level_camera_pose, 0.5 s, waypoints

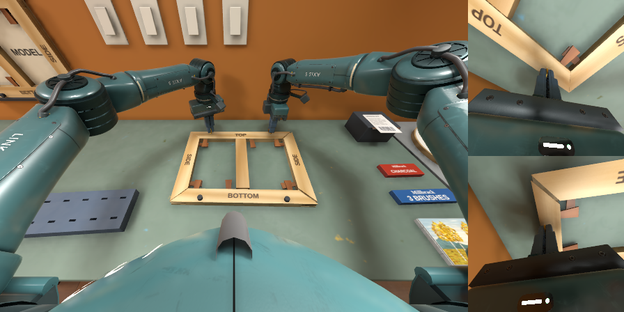R 147 375 496, 0 100 1, 7 1 -100, 3. L -94 375 496, 0 100 0, -90 0 -44, 3. Base. Head 0 47. Camera 1218, 0 73 68, 100 0 0
R537594374500600501507501400003 L477594374500600500410500456003 B500500500 E500500

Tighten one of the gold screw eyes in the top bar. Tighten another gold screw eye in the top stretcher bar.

R537595374501600501431501428000 L477595374501600500408501538000
